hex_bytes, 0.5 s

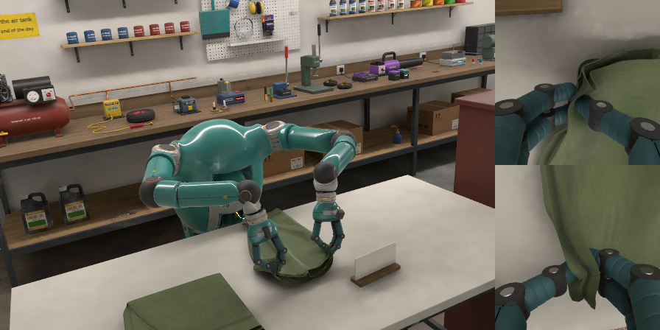R 18 719 1145, 24 96 -15, 88 -15 46, 0, tips 0 -6 142, 12 8 145, -12 8 144. L 187 721 1228, -4 96 -28, -93 -14 -35, 0, tips 0 6 142, 12 -9 145, -12 -8 144. Base. Camera 781, -3 33 94, 100 8 0

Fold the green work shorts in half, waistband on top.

8DC8415F882554078BFFF80080080080080080080080080071F85960983FAAE83FFFF800800800800800800800800800800800800
